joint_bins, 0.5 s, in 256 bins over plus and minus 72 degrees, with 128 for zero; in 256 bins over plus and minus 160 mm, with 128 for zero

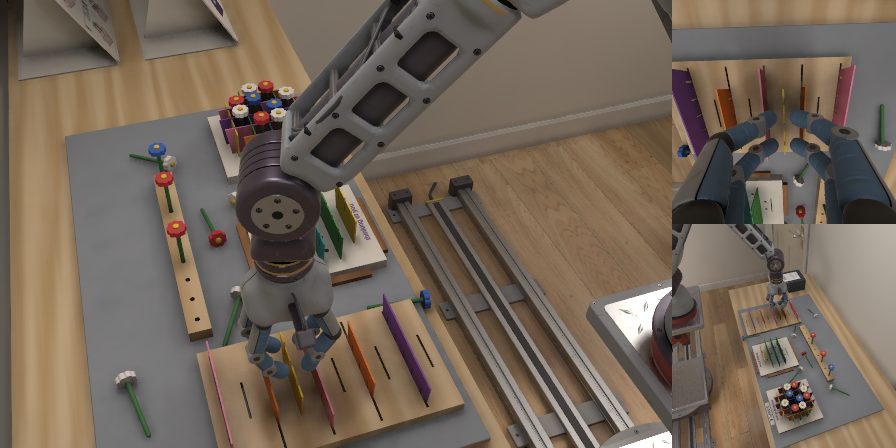R joints 17 29 112 0 38 -17, 753 -151 96, 0 0 -100, 100 0 0, 13, tips 18 -15 147, 18 15 147, -18 15 147, -18 -15 147. Torso joints 438. Base. Camera 862 333 777, -23 -68 -70, -95 32 0

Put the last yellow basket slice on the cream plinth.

128 131 129 128 124 128 4 128 132 128 128 123 128 128 124 128 128 133 128 128 128 128 128
